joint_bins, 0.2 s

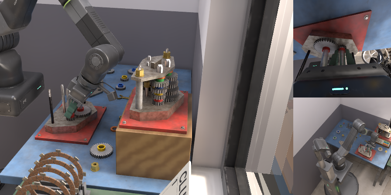R joints 20 50 87 -7 73 -10, 409 -221 63, -50 6 -86, -12 -99 0, 22. Torso joints 472. Base. Camera 748 -1104 566, -10 90 -44, 99 12 3

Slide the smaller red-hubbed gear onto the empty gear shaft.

128 128 128 127 128 130 75 128 128 128 128
